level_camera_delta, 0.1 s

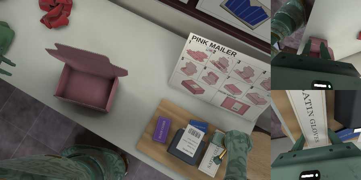R 347 1099 34, 0 100 1, -89 -1 46, 73. L -512 926 321, 32 94 -9, 27 0 96, 31. Base. Camera 1135, -1 97 24, 100 1 0

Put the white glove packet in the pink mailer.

R498452502500500500490 L499499499 B500500500
